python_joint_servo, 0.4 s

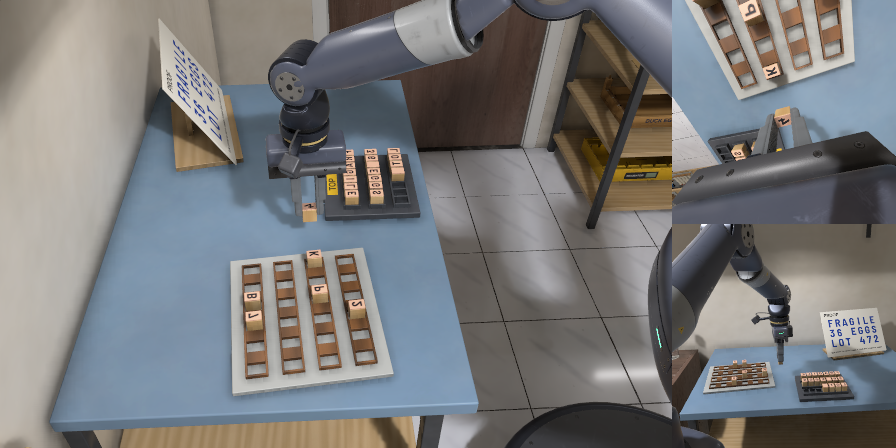R joints 4 66 51 0 64 62, 665 -45 79, -1 0 -100, 92 39 0, 21. Torso joints 549. Camera 406 643 698, 22 -71 -67, -96 -29 -1
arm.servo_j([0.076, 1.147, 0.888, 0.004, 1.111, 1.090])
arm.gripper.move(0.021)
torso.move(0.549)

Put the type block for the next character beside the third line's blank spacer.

arm.servo_j([0.212, 1.051, 1.092, -0.003, 1.007, 0.991])
arm.gripper.move(0.011)
